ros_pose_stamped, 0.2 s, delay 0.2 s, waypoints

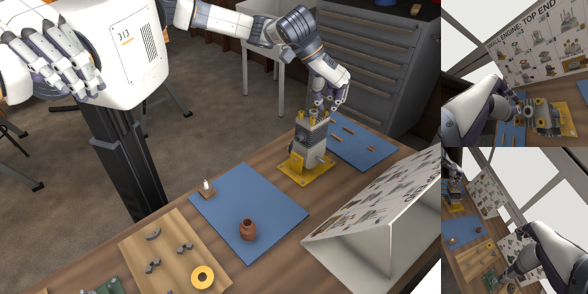R 292 -344 494, 0 0 -100, 100 0 0, 96, tips 15 -12 123, 21 106 124, 4 106 125, -13 107 122, -28 104 102. L 617 87 219, 0 0 -100, -99 12 0, 2, tips 16 -34 124, 16 -58 126, 6 -44 73, -10 -41 65, -22 -39 59. Base. Camera 659 -577 668, -37 65 -67, 91 41 -10
right_pose: {position: {x: 0.2921, y: -0.3445, z: 0.4945}, orientation: {x: 0.707, y: 0.707, z: 0.000, w: 0.001}}
right_gripper: {position: 0.0960}
right_thumb: {thumb_x: 0.0150, thumb_y: -0.0120, thumb_z: 0.1231}
right_index: {index_x: 0.0211, index_y: 0.1056, index_z: 0.1242}
right_middle: {middle_x: 0.0040, middle_y: 0.1063, middle_z: 0.1253}
right_ring: {ring_x: -0.0125, ring_y: 0.1067, ring_z: 0.1216}
right_little: {little_x: -0.0281, little_y: 0.1044, little_z: 0.1022}
left_pose: {position: {x: 0.6174, y: 0.0875, z: 0.2190}, orientation: {x: -0.665, y: 0.747, z: 0.001, w: 0.001}}
left_gripper: {position: 0.0023}
left_thumb: {thumb_x: 0.0156, thumb_y: -0.0336, thumb_z: 0.1244}
left_index: {index_x: 0.0158, index_y: -0.0583, index_z: 0.1261}
left_middle: {middle_x: 0.0062, middle_y: -0.0435, middle_z: 0.0735}
left_ring: {ring_x: -0.0097, ring_y: -0.0405, ring_z: 0.0652}
left_little: {little_x: -0.0215, little_y: -0.0393, little_z: 0.0591}
base: {forward: 0.0000, left: 0.0000, turn_left: 0.000}

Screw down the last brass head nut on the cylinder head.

right_pose: {position: {x: 0.2921, y: -0.3439, z: 0.4940}, orientation: {x: 0.707, y: 0.707, z: 0.000, w: 0.001}}
left_pose: {position: {x: 0.6169, y: 0.0877, z: 0.2175}, orientation: {x: -0.413, y: 0.911, z: 0.003, w: -0.002}}
left_gripper: {position: 0.0000}
left_thumb: {thumb_x: 0.0166, thumb_y: -0.0482, thumb_z: 0.1200}
left_index: {index_x: 0.0191, index_y: -0.0425, index_z: 0.1199}
left_middle: {middle_x: 0.0062, middle_y: -0.0436, middle_z: 0.0682}
left_ring: {ring_x: -0.0096, ring_y: -0.0405, ring_z: 0.0608}
left_little: {little_x: -0.0204, little_y: -0.0403, little_z: 0.0549}
base: {forward: 0.0001, left: 0.0001, turn_left: 0.000}
